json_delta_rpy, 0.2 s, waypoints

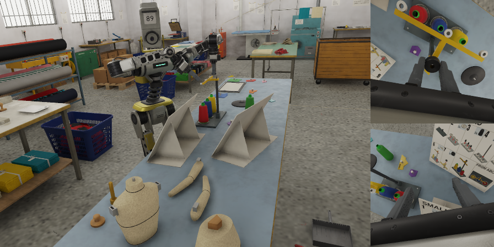R 487 -11 376, 37 60 -71, 85 -53 0, 75. L 344 261 339, 0 0 -100, -71 71 0, 28. Base. Camera 1668 -1010 712, -74 56 -37, 62 78 -6

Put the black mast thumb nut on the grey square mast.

{"right": {"position": {"x": -0.1, "y": 0.3, "z": -0.2}, "rotation": {"roll": 0.0, "pitch": 0.1, "yaw": 0.6}}, "left": {"position": {"x": 10.1, "y": 13.3, "z": -3.4}, "grip": 0.00}}
